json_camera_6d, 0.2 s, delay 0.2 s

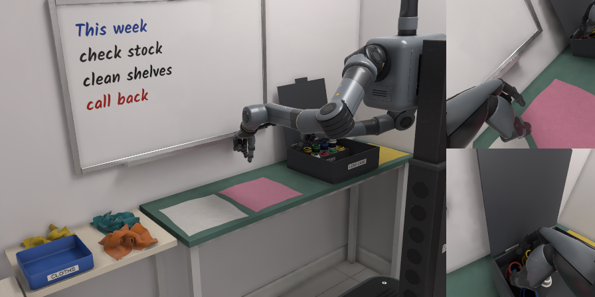R 355 -12 2052, -35 80 48, 37 -36 86, 22, tips 17 20 123, 26 73 125, 6 44 75, -13 40 67. L 92 31 1746, 5 94 33, 41 28 -87, 20, tips 17 -21 124, 26 -71 125, 6 -44 75, -13 -40 67. Base. Camera 740, -5 -95 -30
{"right": {"position": [0.355, -0.012, 2.052], "rotation": [-0.861, -0.480, 0.168, 0.367, -0.357, 0.859], "gripper": 0.022, "thumb": [0.017, 0.020, 0.123], "index": [0.026, 0.073, 0.125], "middle": [0.006, 0.044, 0.075], "ring": [-0.013, 0.040, 0.067]}, "left": {"position": [0.092, 0.031, 1.746], "rotation": [0.913, -0.173, 0.370, 0.406, 0.281, -0.870], "gripper": 0.020, "thumb": [0.017, -0.021, 0.124], "index": [0.026, -0.071, 0.125], "middle": [0.006, -0.044, 0.075], "ring": [-0.013, -0.040, 0.067]}, "base": [0.000, 0.000, 0.000]}

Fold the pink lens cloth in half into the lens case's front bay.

{"right": {"position": [0.355, -0.021, 2.049], "rotation": [-0.861, -0.479, 0.168, 0.366, -0.357, 0.859], "gripper": 0.023, "thumb": [0.017, 0.019, 0.123], "index": [0.026, 0.073, 0.125], "middle": [0.006, 0.044, 0.074], "ring": [-0.013, 0.040, 0.066]}, "left": {"position": [0.091, 0.023, 1.744], "rotation": [0.913, -0.173, 0.371, 0.406, 0.280, -0.870], "gripper": 0.020, "thumb": [0.017, -0.021, 0.124], "index": [0.025, -0.070, 0.125], "middle": [0.006, -0.044, 0.075], "ring": [-0.013, -0.040, 0.066]}, "base": [0.000, 0.000, 0.000]}
